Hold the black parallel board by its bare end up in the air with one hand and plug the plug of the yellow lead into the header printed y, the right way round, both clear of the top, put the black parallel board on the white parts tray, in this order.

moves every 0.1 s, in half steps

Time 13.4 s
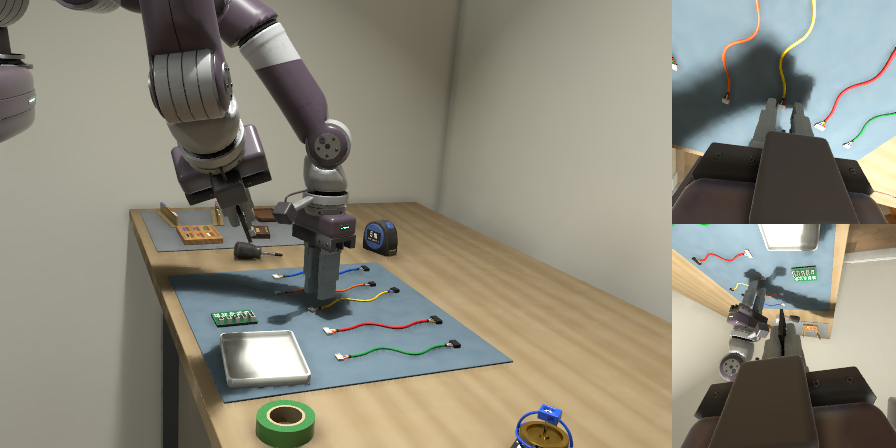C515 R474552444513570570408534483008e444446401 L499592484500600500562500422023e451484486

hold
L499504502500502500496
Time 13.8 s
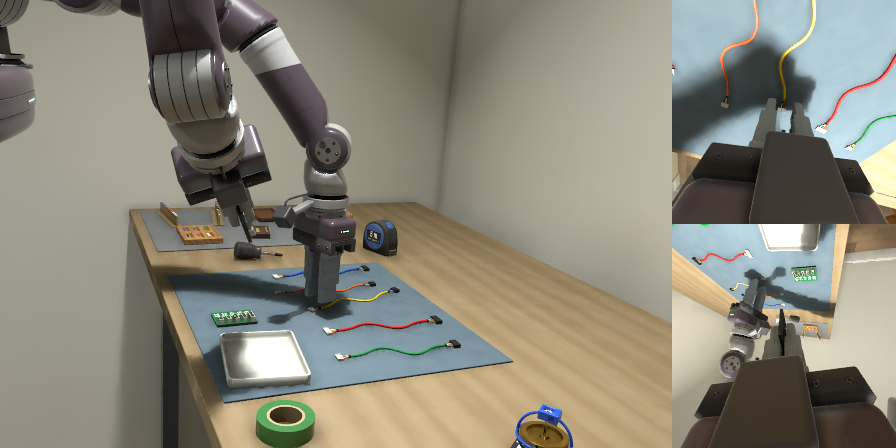C515 R474552444513570570408534483008e444446401 L500594484500600500561500421023e451486487

L500524504498502499500
L499518502
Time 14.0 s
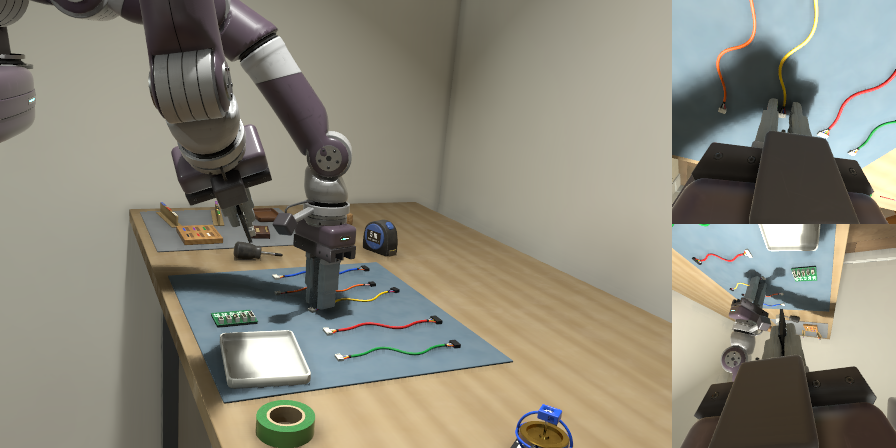C515 R474552444513570570408534483008e444446401 L500597485500600500561500421019e451489487

L497512501501502498500
L497508501
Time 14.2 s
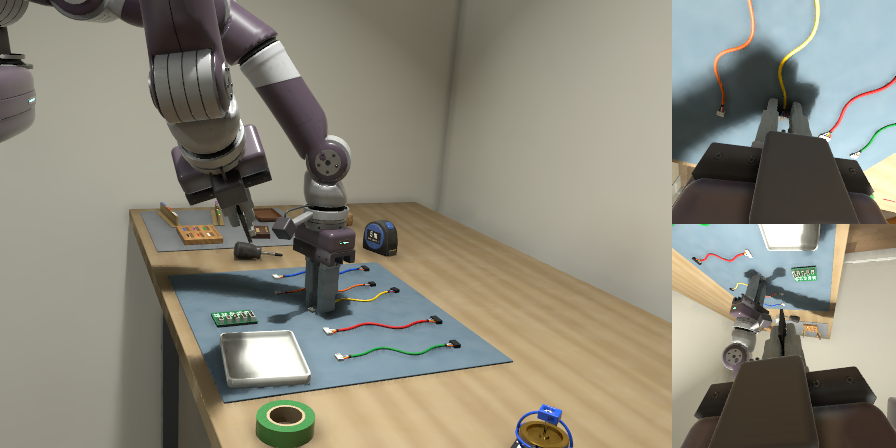C515 R474552444513570570408534483008e444446401 L500599485500600500560500420019e451491487

hold
hold
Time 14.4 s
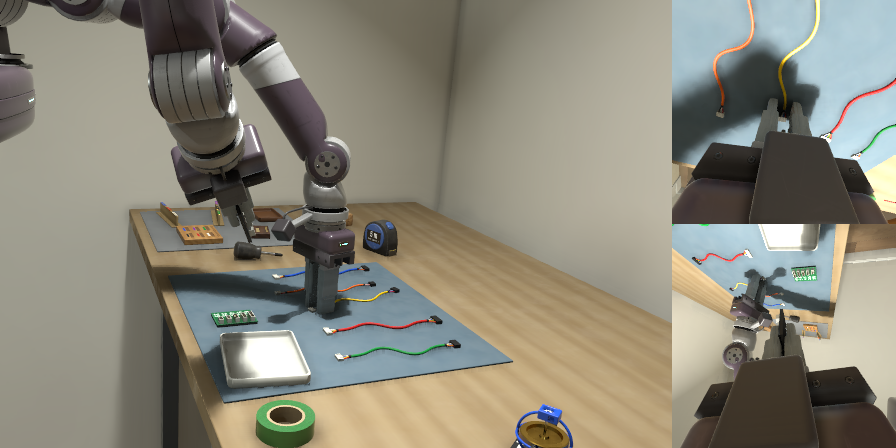C515 R474552444513570570408534483008e444446401 L500599485500600500560500420019e451491487

L498498499500500500481
hold
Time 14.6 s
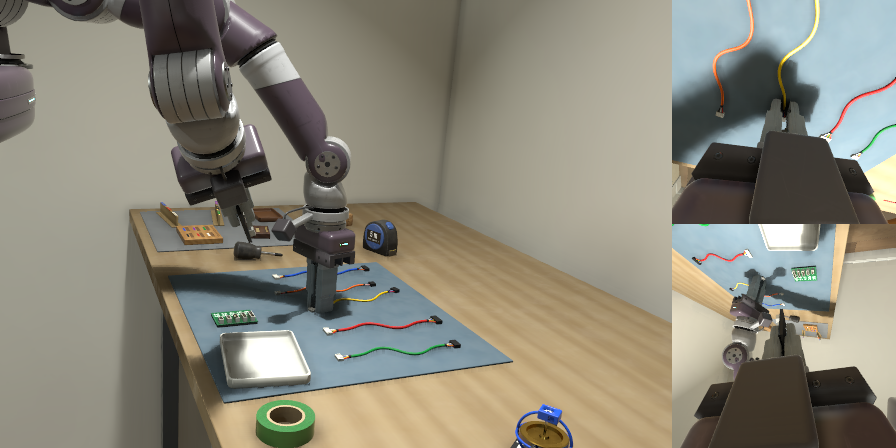C515 R474552444513570570408534483008e444446401 L500599485500600500560500420011e451491487

hold
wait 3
L499498502498500499510
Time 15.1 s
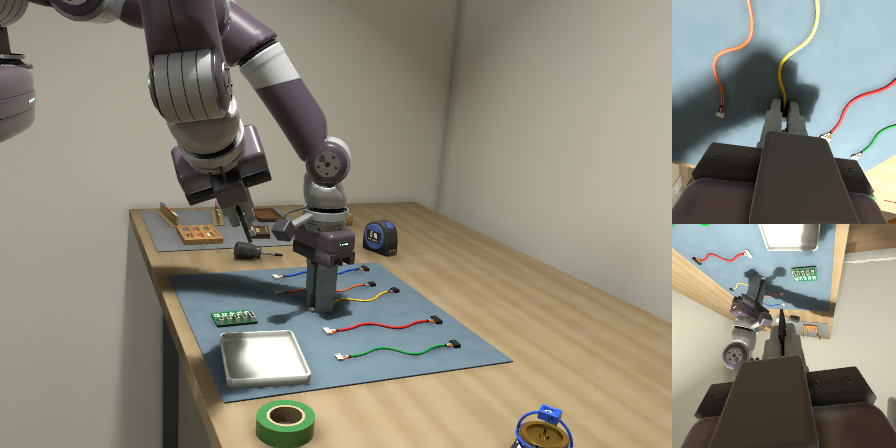C515 R474552444513570570408534483008e444446401 L500599485500600500560500420012e451491487

L499498502498500499508
L497498501500500500500
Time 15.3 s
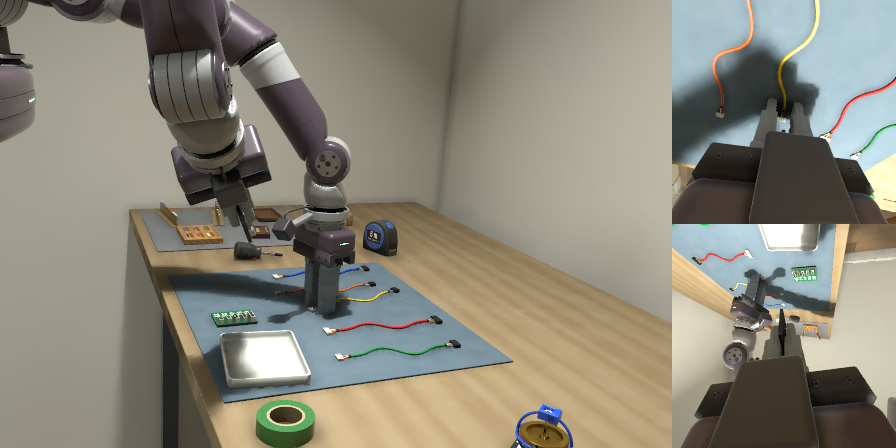C515 R474552444513570570408534483008e444446401 L500599485500600499560499420020e451491487

hold
hold
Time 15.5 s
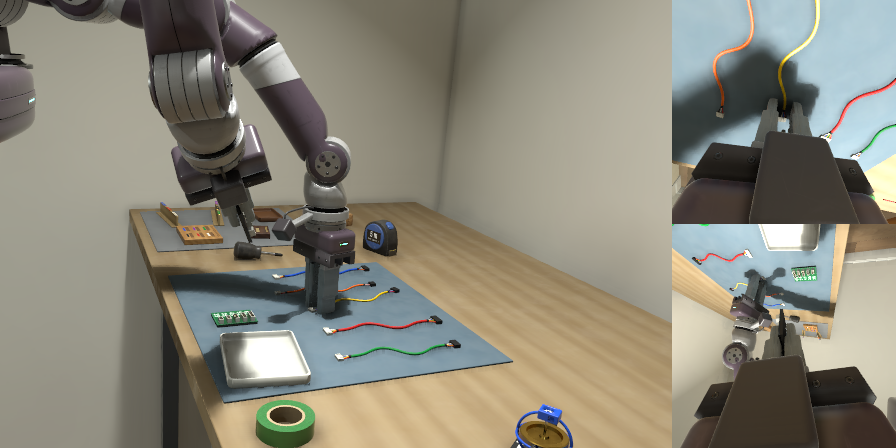C515 R474552444513570570408534483008e444446401 L500599485500600500560500420020e451491487

L500496500
hold
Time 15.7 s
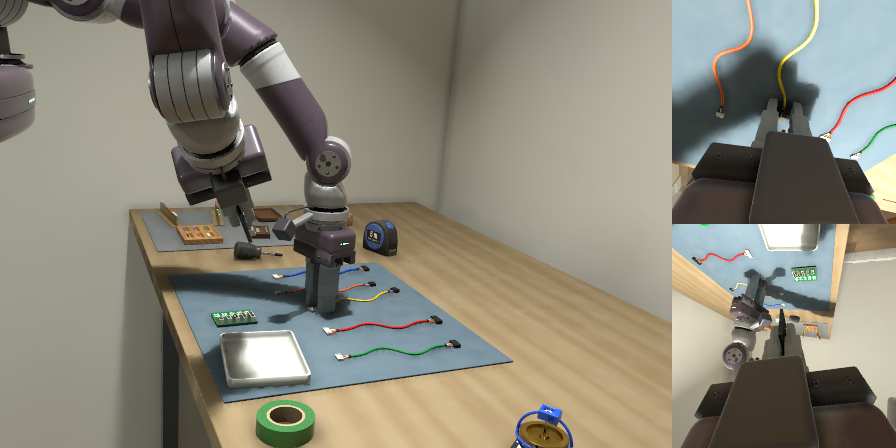C515 R474552444513570570408534483008e444446401 L500599485500600500560500420020e451491487

L497498501
L497500501
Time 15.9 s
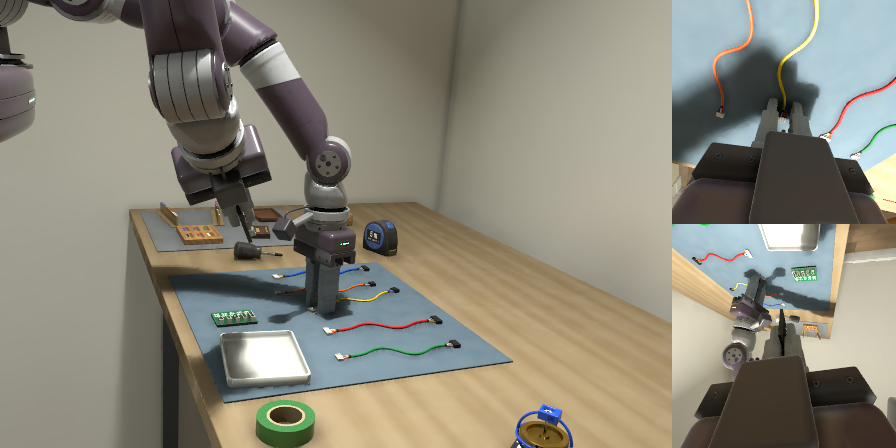C515 R474552444513570570408534483008e444446401 L500599485500600500560500420020e451491487

L497500501500500500481
hold
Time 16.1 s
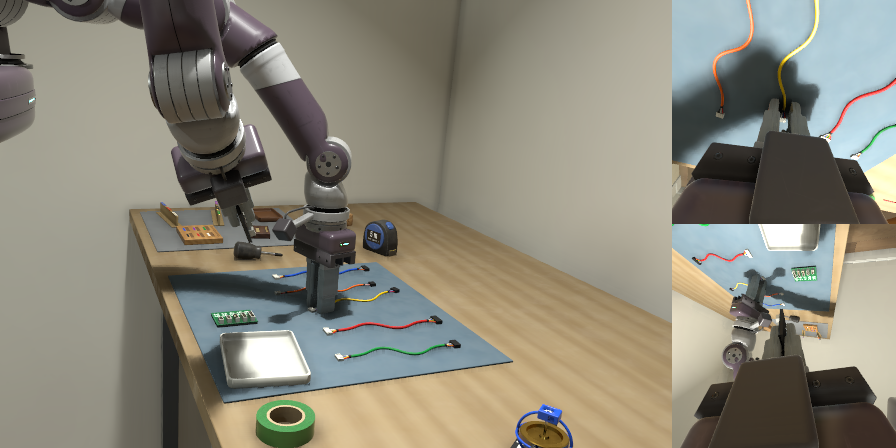C515 R474552444513570570408534483008e444446401 L500599485500600500560500420011e451492487

hold
hold
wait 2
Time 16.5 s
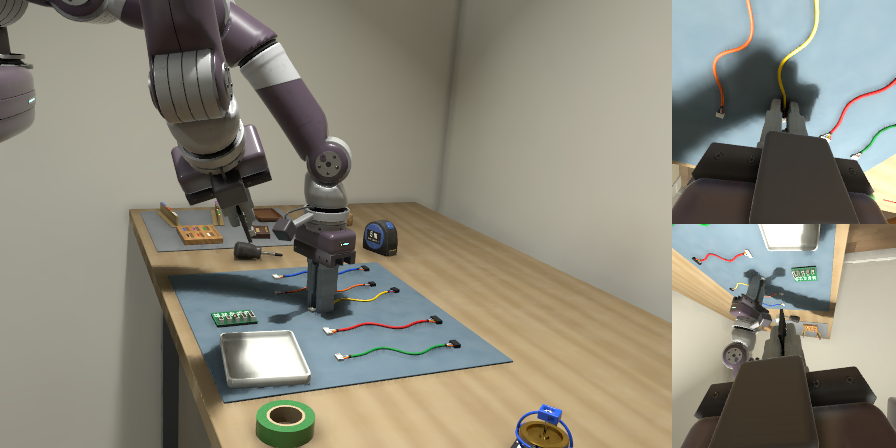C515 R474552444513570570408534483008e444446401 L500599485500600500560500420012e451492487

L494474498
L490446493498502499500
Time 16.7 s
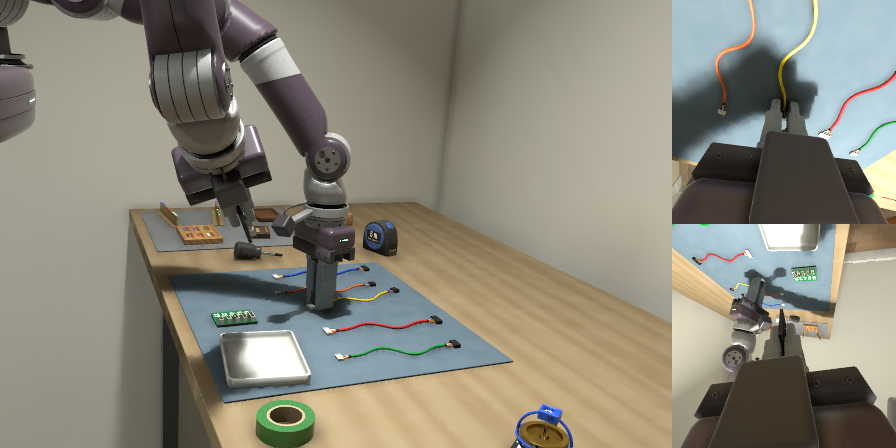C515 R474552444513570570408534483008e444446401 L500596484500600500560500420012e451490487

L488416486488510493500
L485404480475520487500
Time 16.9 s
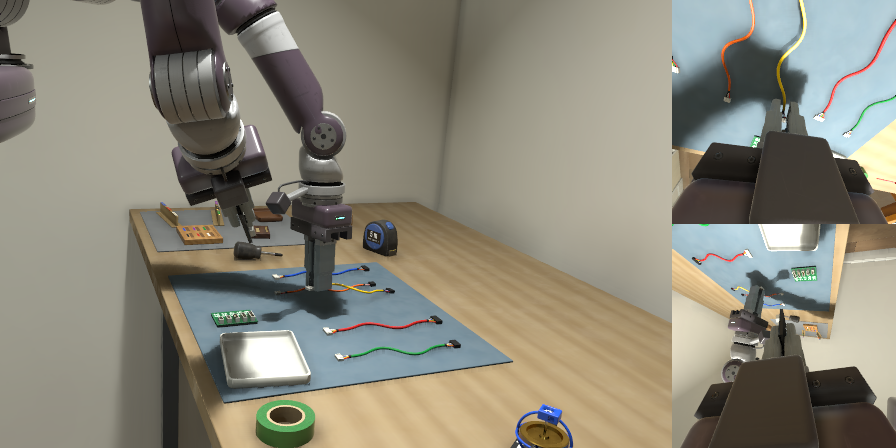C515 R474552444513570571408534483008e444446401 L499587483504600494556493417012e451480487

L485404474467526481500
L483414469462530477500
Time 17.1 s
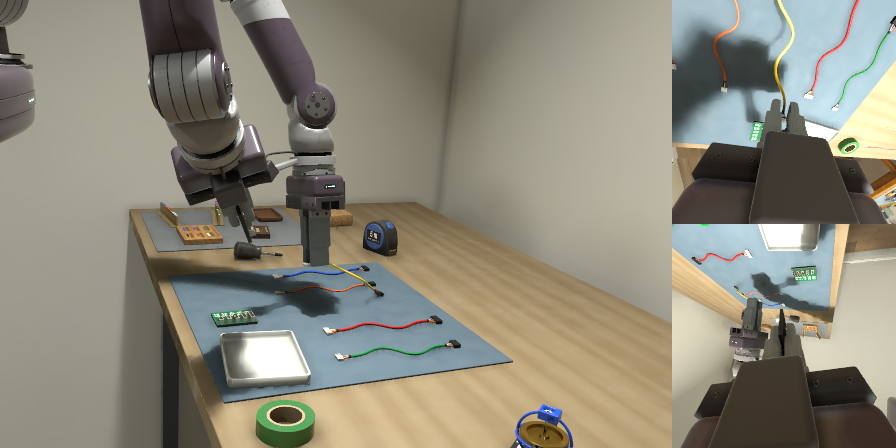C515 R474552444513570571408534483008e444446401 L497577479511598481546479414012e449468490

L484424461462530473500
L482432455461530468500
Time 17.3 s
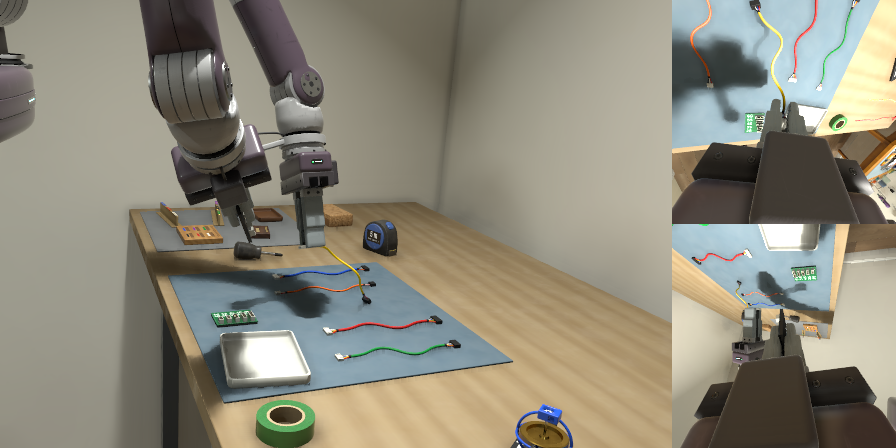C515 R474552444513570571408534483008e444446401 L496571476516594470537466413012e446461493

L481438448464530467500
L479440443466528463500
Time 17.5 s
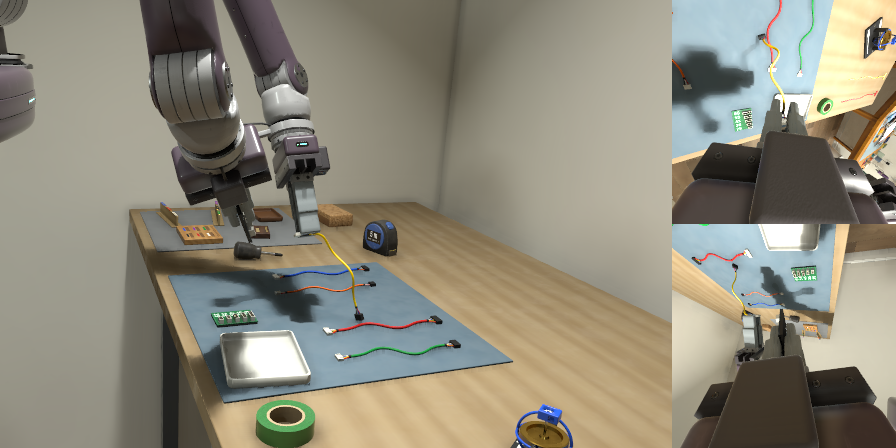C515 R474552444513570571408534483008e444446401 L494564469525585454519449416012e442457494

L474442434465528461500
L472442429467526460500
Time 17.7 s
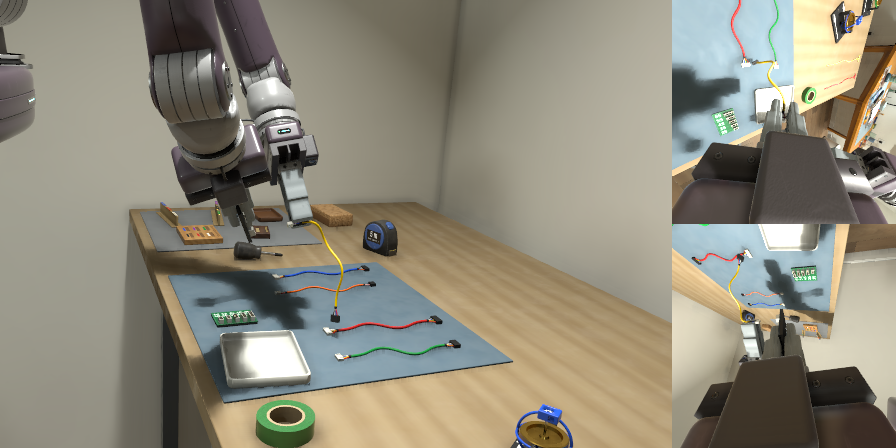C515 R474552444513570570408534483008e444446401 L491558462531575442503438422012e439455494

L470450433473518467500
L470462439482512477500
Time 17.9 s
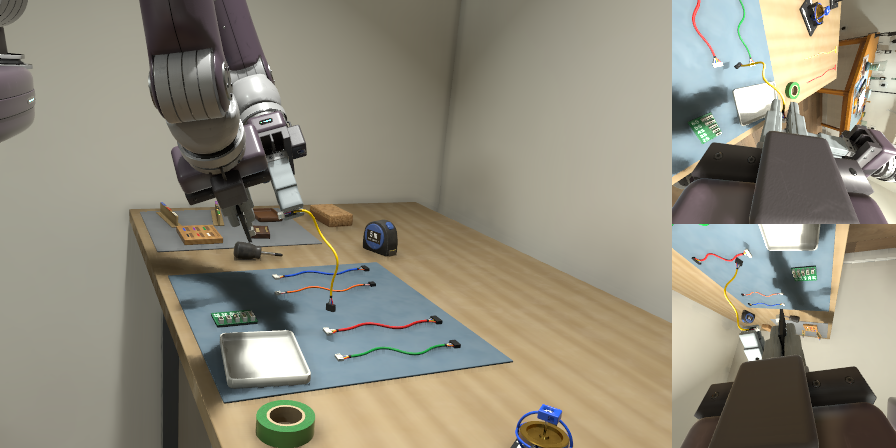C515 R474552444513570570408534483008e444446401 L488553455536566434491432427012e436453493

L473484456490508489500
L478502471495504496500
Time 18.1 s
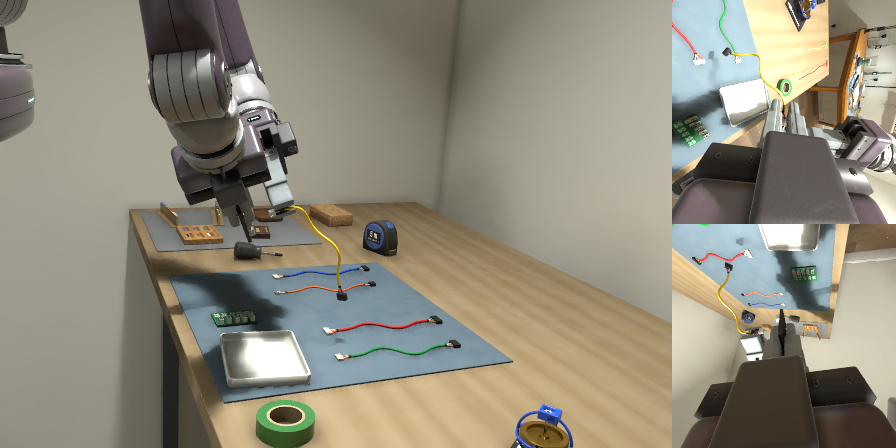C515 R474552444513570570408534483008e445446401 L486552450536563431487431429012e434453491

L486506487
hold
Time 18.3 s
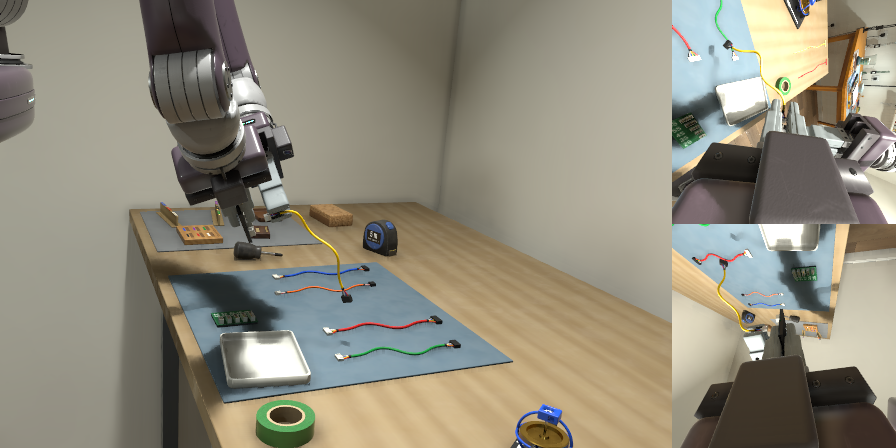C515 R474552444513570570408534483008e445446401 L485553449536563431487430429012e434454490

hold
hold
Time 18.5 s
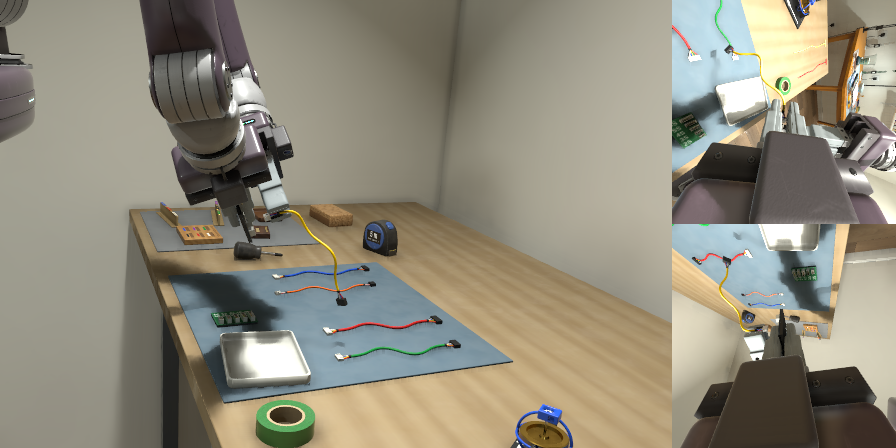C515 R474552444513570570408534483008e444446401 L485553449536563431487430430012e434454490

L498500499
hold
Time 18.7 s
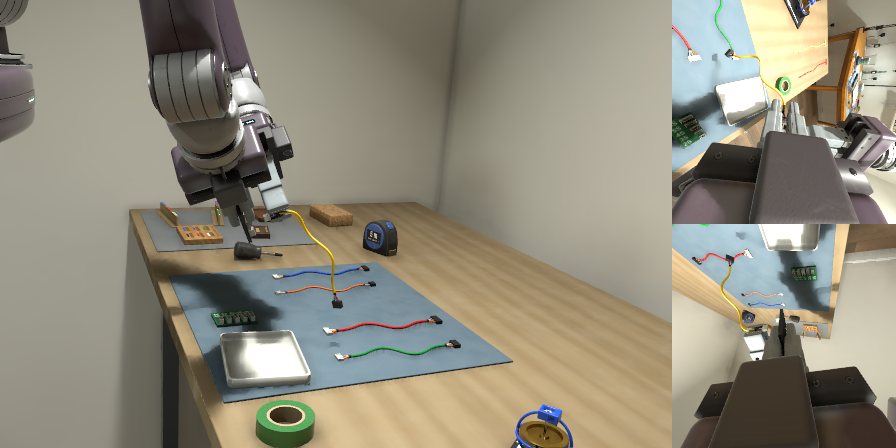C515 R474552444513570570408534483008e444446401 L485553449536563431487430430012e434454490

hold
hold
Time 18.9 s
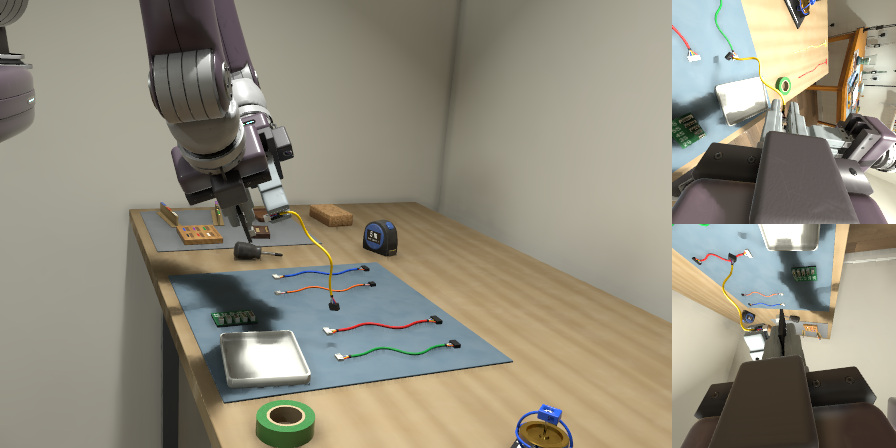C515 R474552444513570570408534483008e444446401 L485553449536563431487430429012e434454490

hold
hold
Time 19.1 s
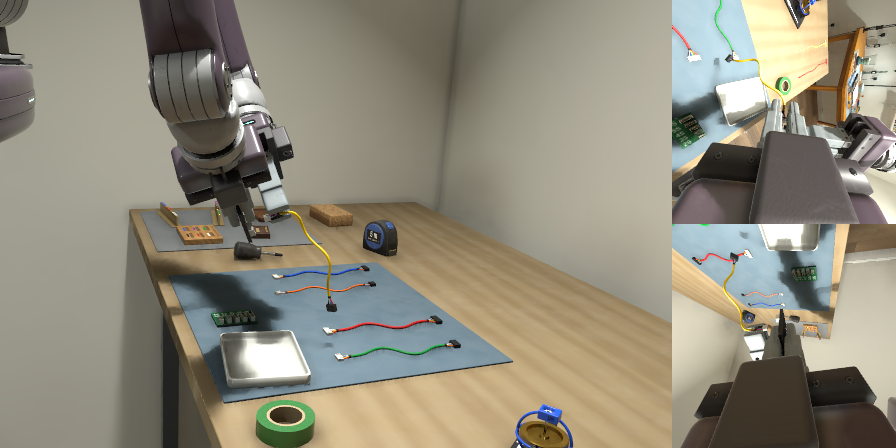C515 R474552444513570570408534483008e444446401 L485553449536563431487430429012e434454490

hold
hold
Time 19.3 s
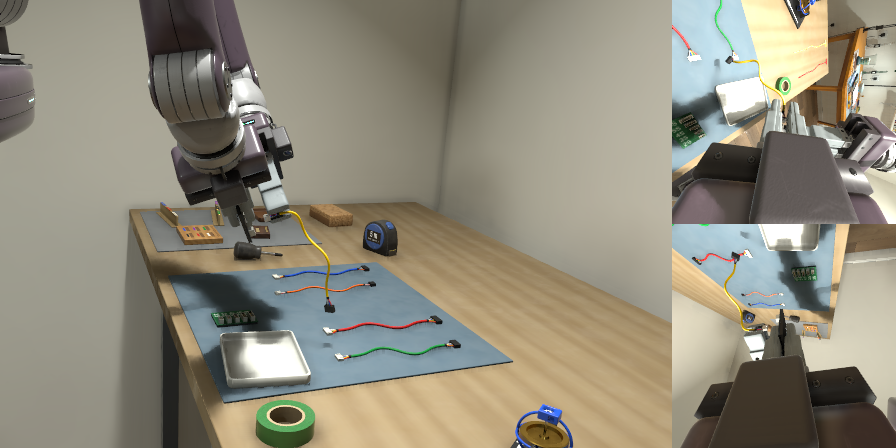C515 R474552444513570570408534483008e444446401 L485553449536563431487430429012e434454490

hold
hold
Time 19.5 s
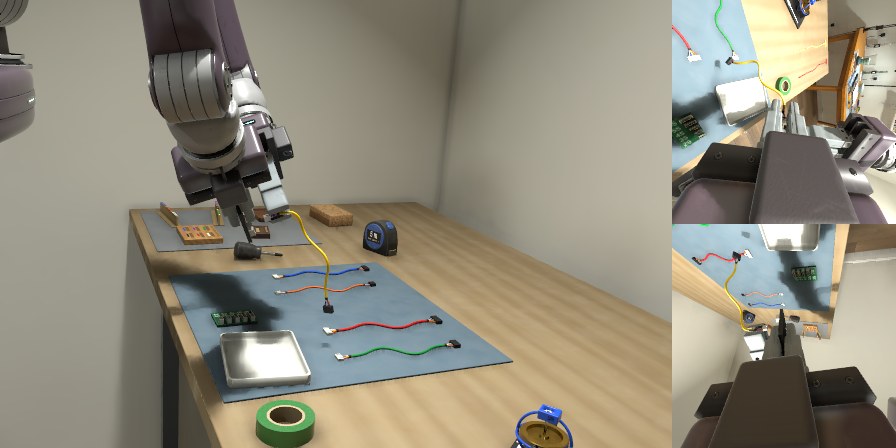C515 R474552444513570570408534483008e444446401 L485553449536563431487430429012e434454490

hold
hold
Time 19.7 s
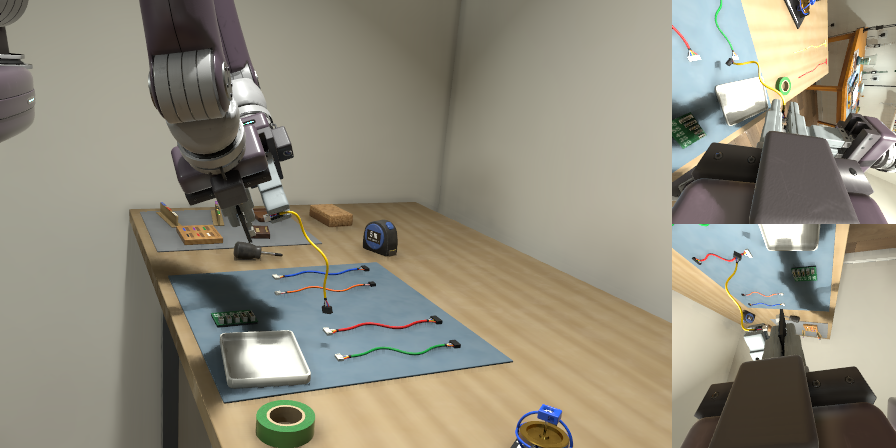C515 R474552444513570570408534483008e444446401 L485553449536563431487430429012e434454490

hold
hold
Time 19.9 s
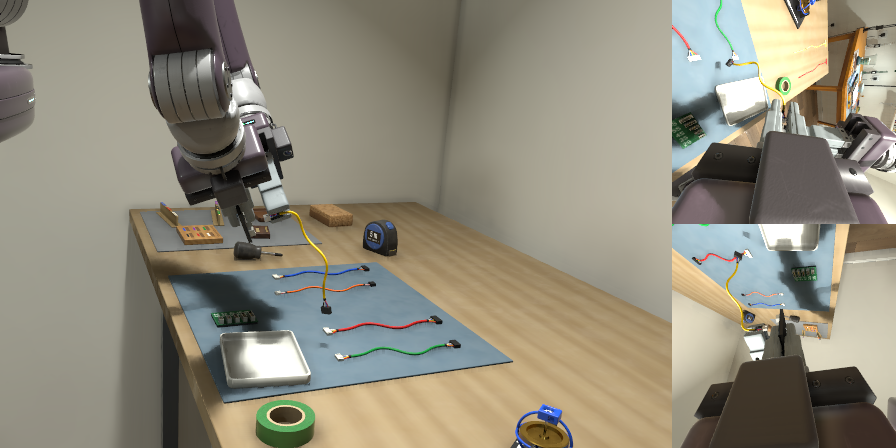C515 R474552444513570570408534483008e444446401 L485553449536563431487430429012e434454490

hold
hold
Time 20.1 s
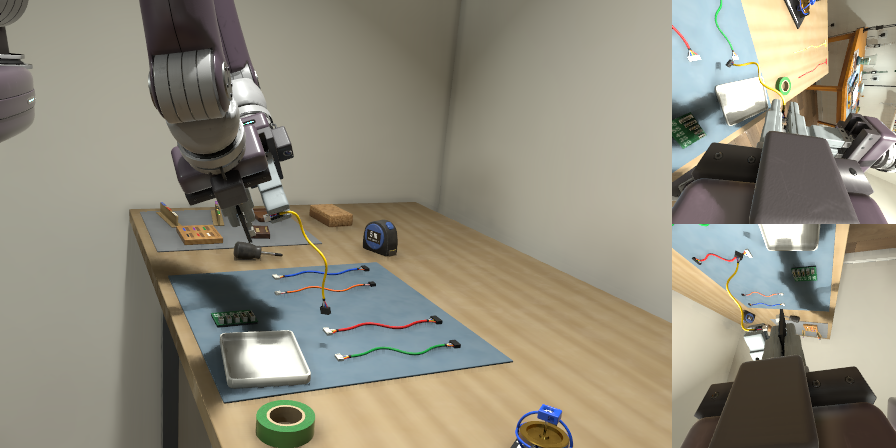C515 R474552444513570570408534483008e444446401 L485553449536563431487430429012e434454490

hold
hold
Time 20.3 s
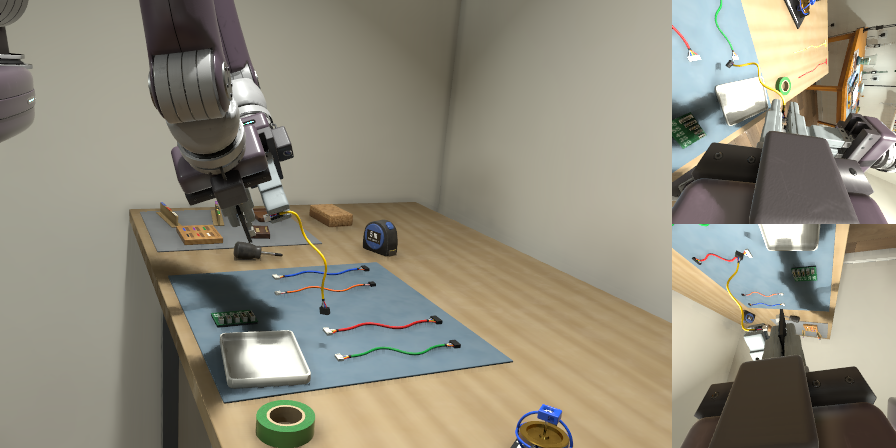C515 R474552444513570570408534483008e444446401 L485553449536563431487430429012e434454490

hold
hold
hold
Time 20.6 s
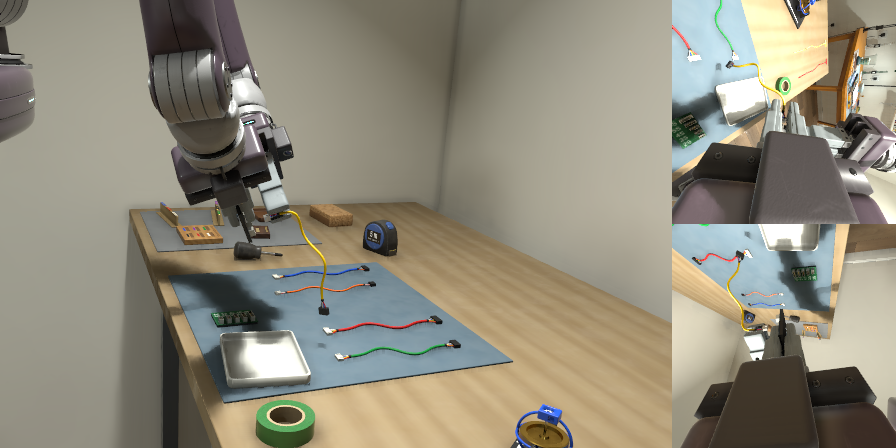C515 R474552444513570570408534483008e444446401 L485553449536563431487430429012e434454490

L491500501
L484502497502502501500
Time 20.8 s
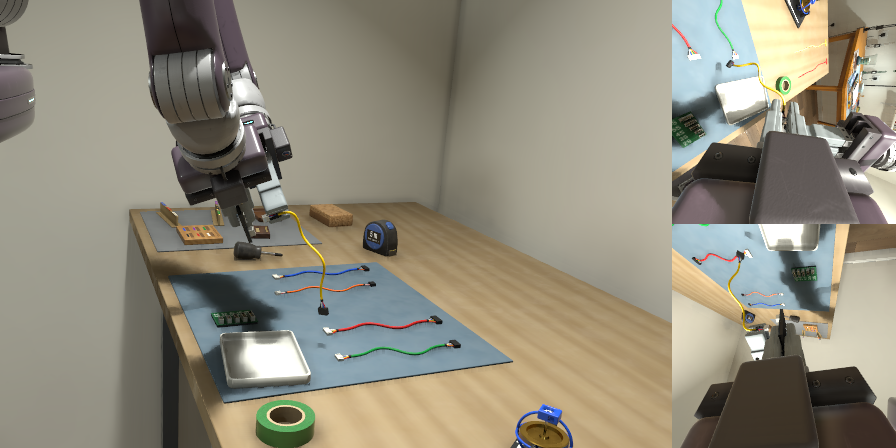C515 R474552444513570570408534483008e444446401 L484553449536563431487430429012e434454490

L482504497
L486504498
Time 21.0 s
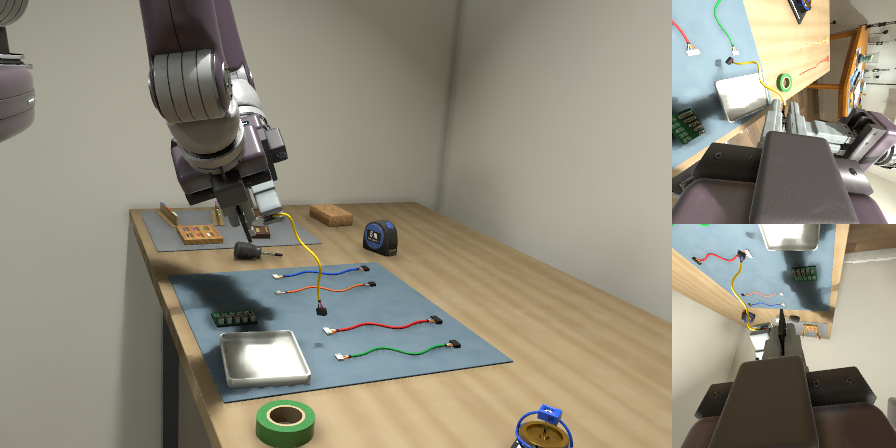C515 R474552444513570570408534483008e444446401 L482554449535564431487431429012e434454490

L487502499
L489500500
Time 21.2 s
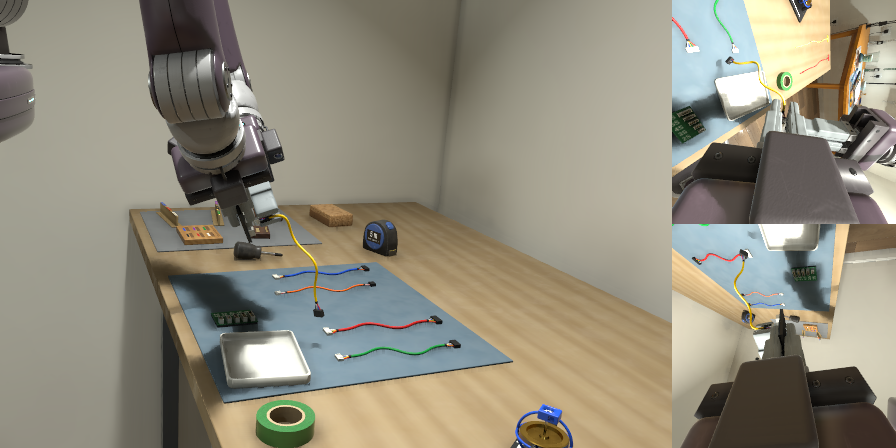C515 R474552444513570570408534483008e444446401 L481554448535564431487431429012e433454490

hold
hold
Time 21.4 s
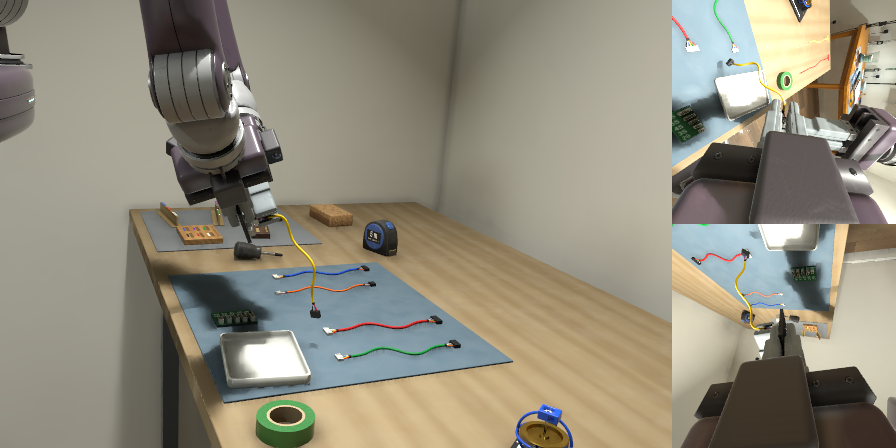C515 R474552444512570570408534483008e444446401 L481554448536564431487431429012e433454489

hold
hold
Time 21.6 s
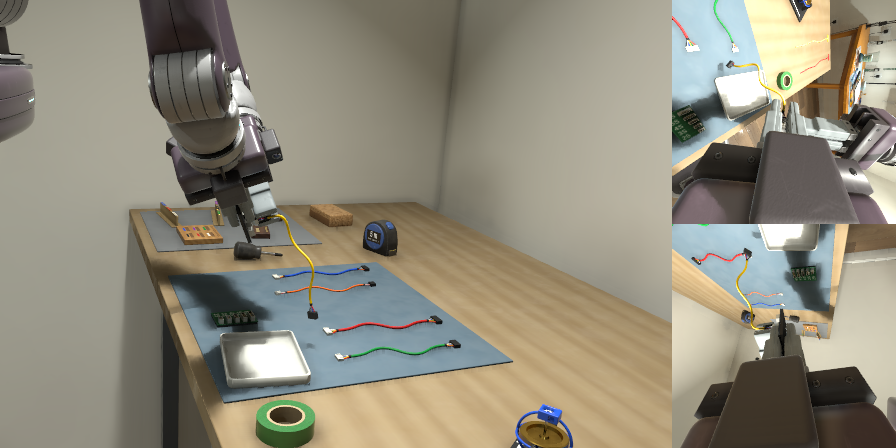C515 R474552444512570570408534482008e445446401 L481554448536564431487431429012e433454489

hold
hold
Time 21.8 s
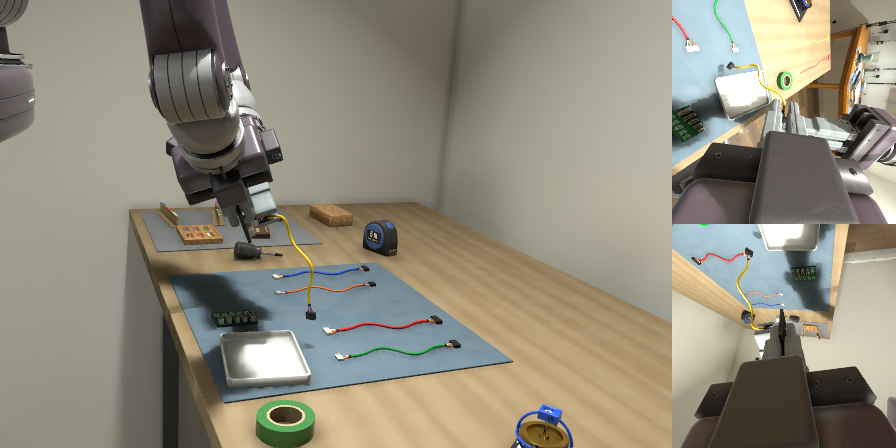C515 R474552444512570570408534482008e445446401 L481554448536564431487431429012e433454489

hold
L491502501498498504500
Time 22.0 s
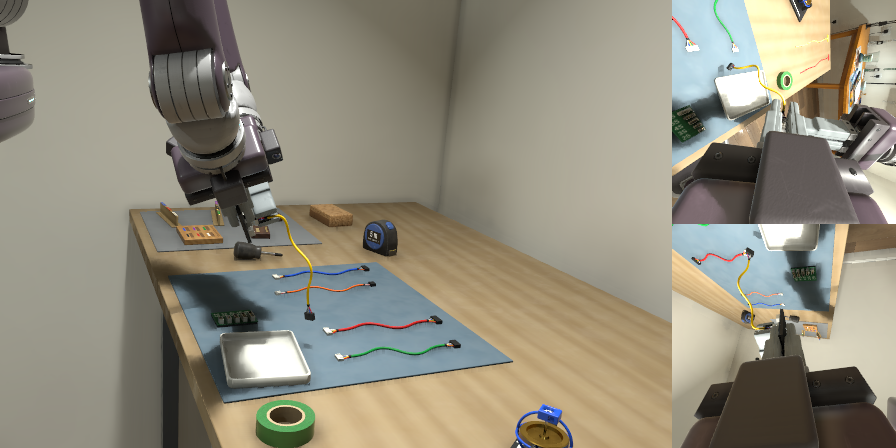C515 R474552444512570570408534482008e445446401 L481554448536564431487431429012e433454489

L485504500498498506500
L481506498497496507500
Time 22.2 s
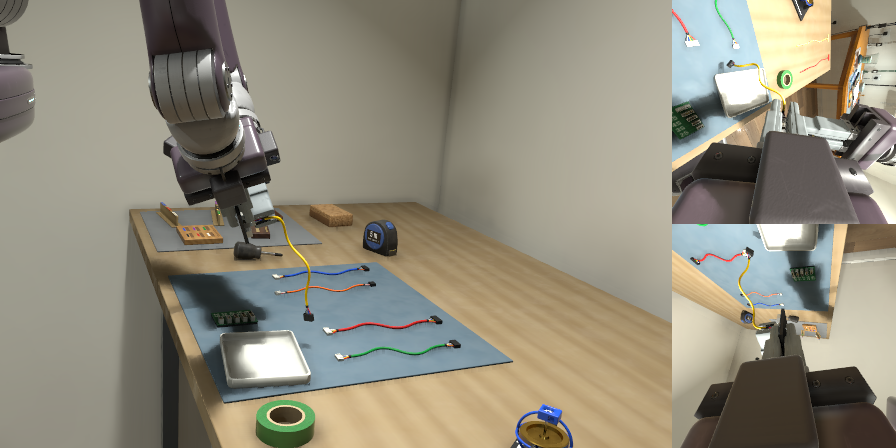C515 R474552444512570570408534482009e445446401 L480555448535564431490430430012e433454490

L481506498499496508500
L479506498498498510500
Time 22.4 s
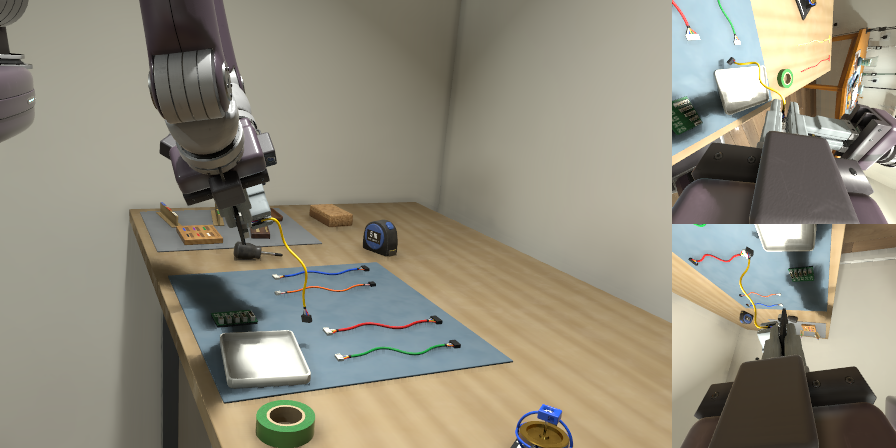C515 R473552444511570570407533482009e445446401 L479555448535564432493429430012e433454489

L477508499498498510500
L475508498498500510500
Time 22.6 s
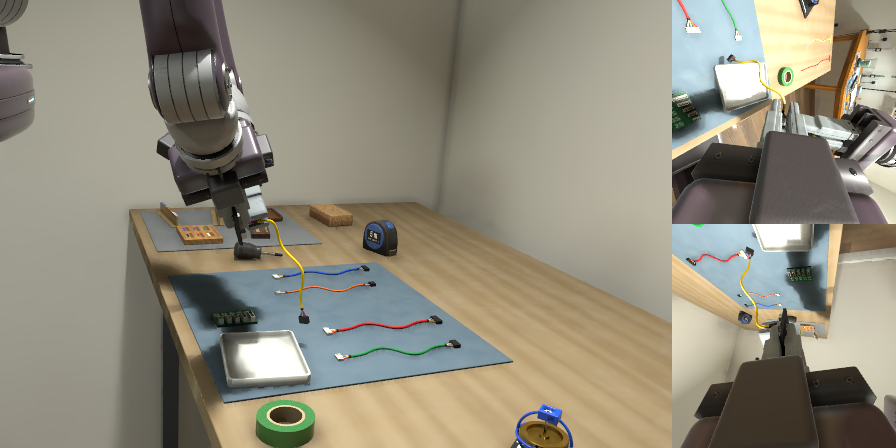C515 R473552444510570570407532481009e445446401 L478556448535564432495428430012e433454489

L476508496498502510500
L479508498
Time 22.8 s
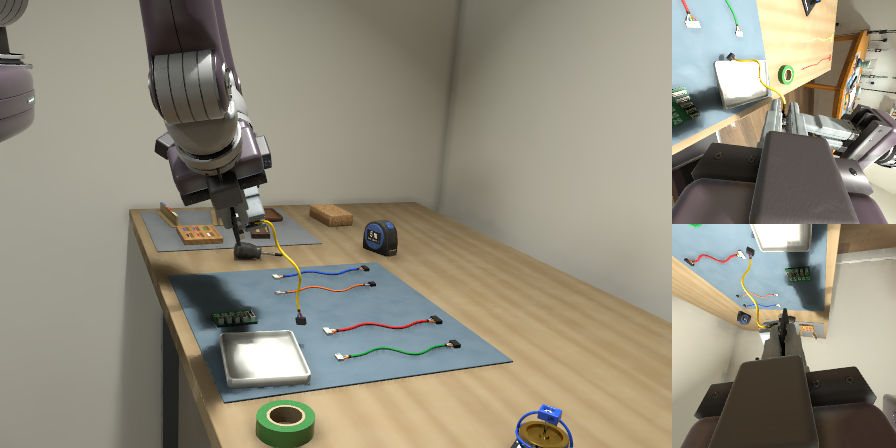C515 R472553444510571570407532481009e445446401 L477556448533564431497428431012e433454489

hold
L486504498
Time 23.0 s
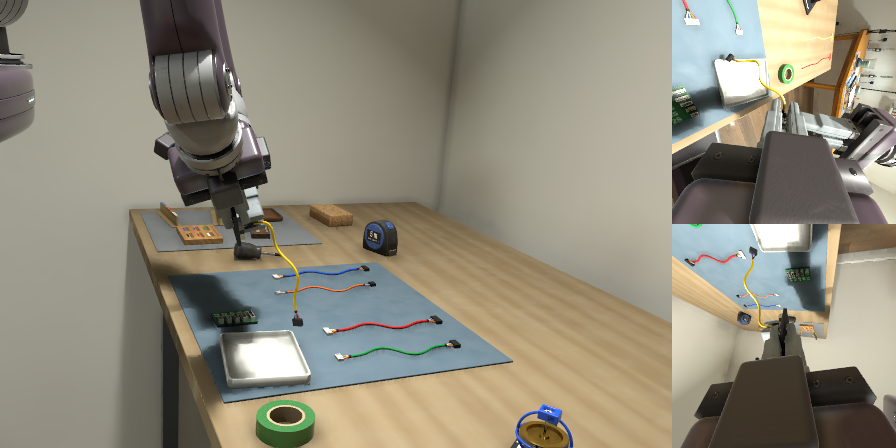C515 R472553444510571570407532481009e445446402 L477556448533564431497427431012e433454489

hold
hold
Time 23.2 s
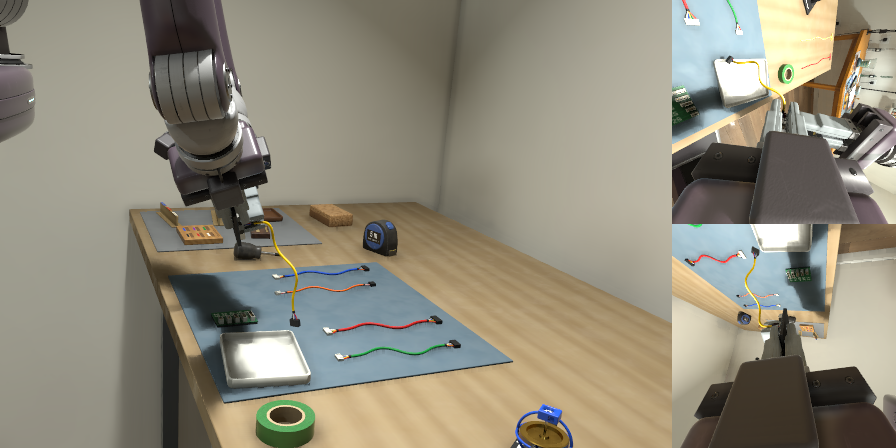C515 R472553444510571570407532481009e445446402 L477556448533564431497428431012e433454489

L498498499501506498500
L511492500504508491500
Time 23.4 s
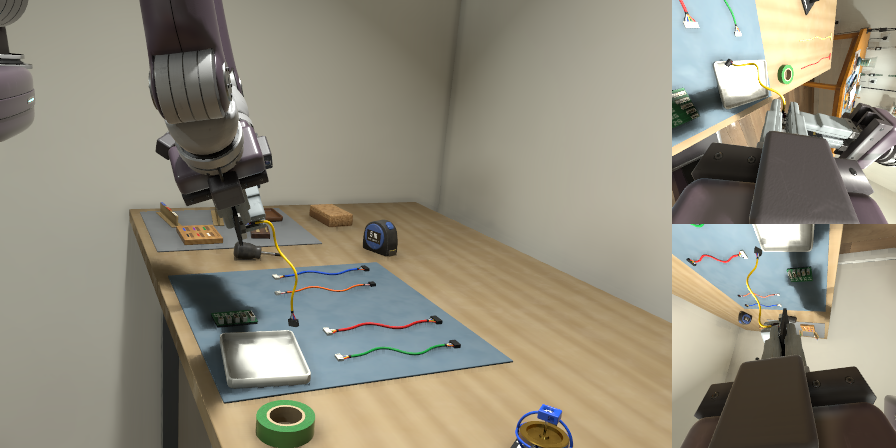C515 R473552444511570570407533482009e445446402 L478556448533564431495428431012e433454489

Re496500498 L516488503506508487500e506494501
L514488502505506489500
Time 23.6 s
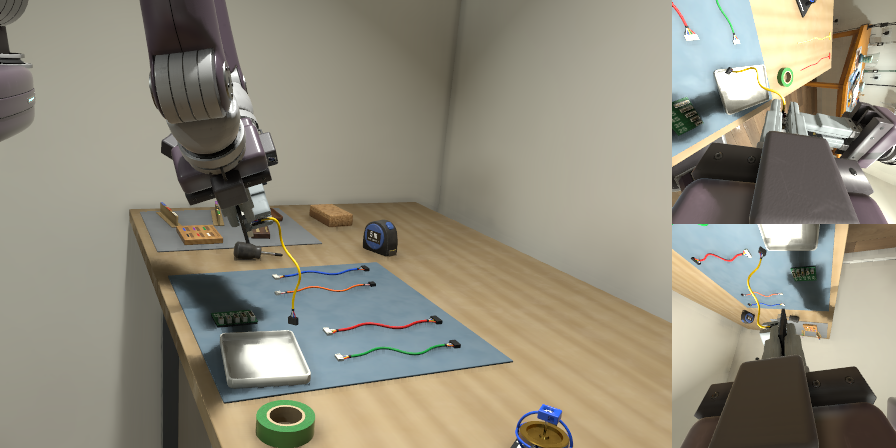C515 R474552444513570571408534483009e444446401 L479555448534564431490430429012e434454489

L511492500503504493500
hold
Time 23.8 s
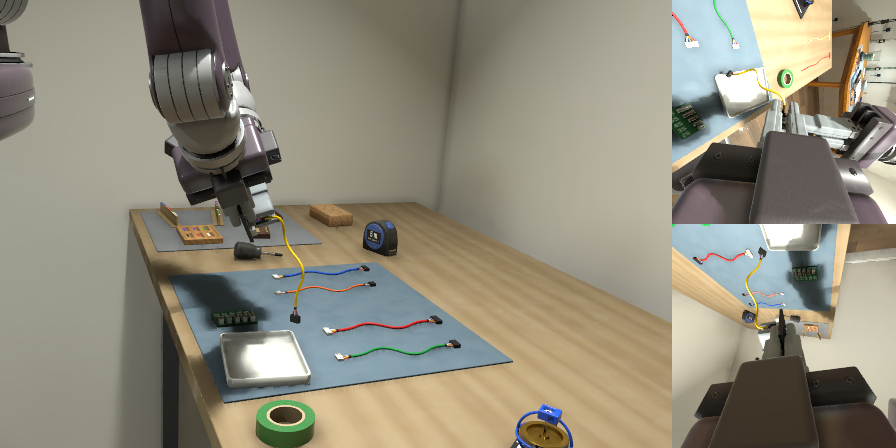C515 R475552444513570571408535483008e444446401 L480555448534564431487431429012e434453489

hold
hold
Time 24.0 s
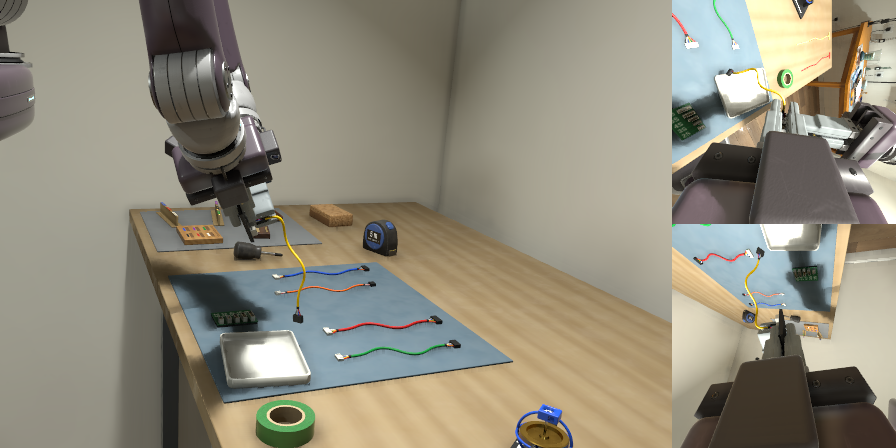C515 R475552444513570571408535483008e444446401 L480555448534564431487431429012e434453489

hold
hold
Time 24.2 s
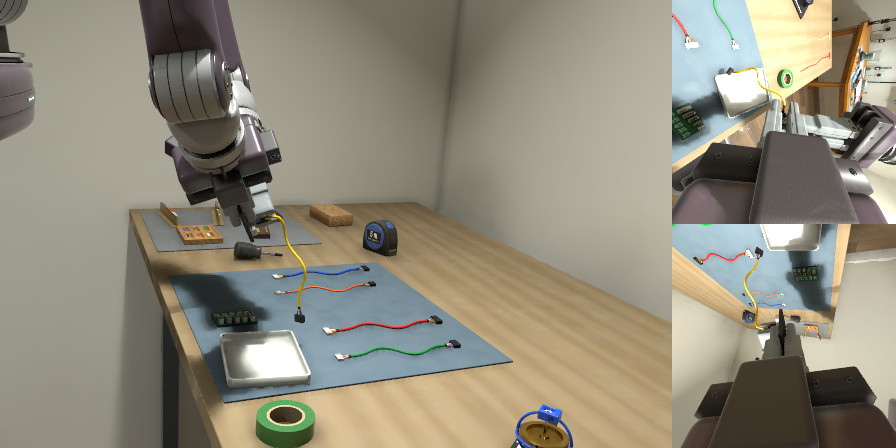C515 R475552444513570570408535483008e444446401 L480555448534564431487431429012e434453489

hold
hold
